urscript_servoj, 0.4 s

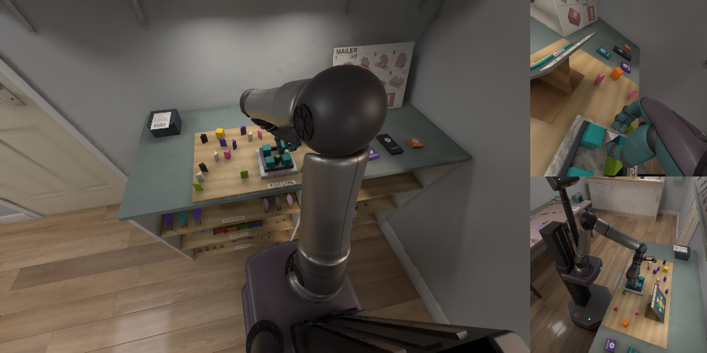R joints -9 19 2 99 -38 77 125, 483 -41 916, 4 -2 -100, -16 -99 1, 22, tips 15 28 124, 24 65 126, 6 65 125, -10 40 66, -21 39 59. Torso joints 542. Base. Head -12 54. Camera 13 139 1418, 57 -12 -81, -20 -98 0
servoj([-0.1512, 0.3376, 0.0372, 1.7285, -0.6563, 1.3517, 2.1754])
rq_move(197)
set_thumb([0.015, 0.028, 0.124])
set_index([0.024, 0.065, 0.126])
set_middle([0.006, 0.065, 0.125])
set_ring([-0.010, 0.040, 0.066])
set_little([-0.021, 0.039, 0.059])
set_torso([0.542])
set_base([0.000, 0.000, 0.0000])
set_head([-0.2043, 0.9491])

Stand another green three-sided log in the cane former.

servoj([-0.2921, 0.2341, 0.1493, 1.7862, -0.6946, 1.3486, 2.0745])
set_index([0.024, 0.066, 0.125])
